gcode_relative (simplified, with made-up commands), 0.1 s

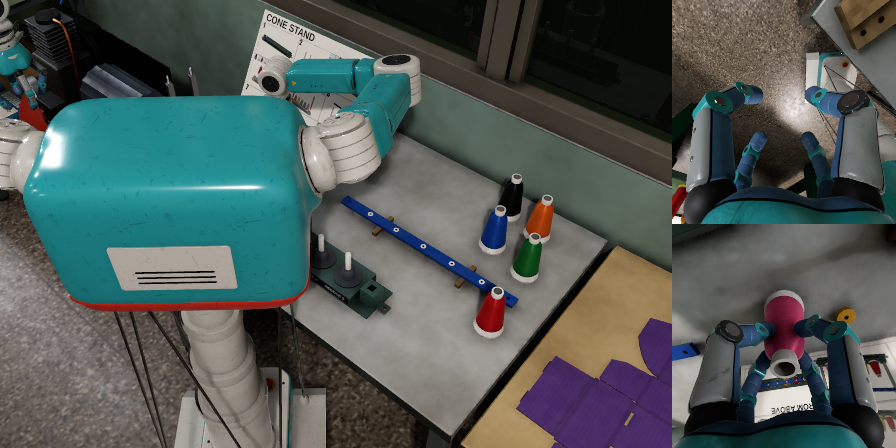R 447 -134 95, -1 -1 -100, 98 -21 0, 32, tips 0 -21 122, 22 0 122, 0 24 122, -24 0 122. L 360 394 325, 1 0 -100, 66 -75 0, 58, tips 0 35 123, 35 0 123, 0 -36 123, -36 0 123. Base. Camera -783 -255 1116, 69 0 -72, -1 -100 -1

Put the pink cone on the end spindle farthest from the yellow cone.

T1 G91 G1 X-4.0 Y-2.3 Z10.6 A0.0 B0.0 C0.0 S16.7
T2 G91 G1 X0.0 Y0.0 Z0.0 A0.0 B0.0 C0.0 S57.8
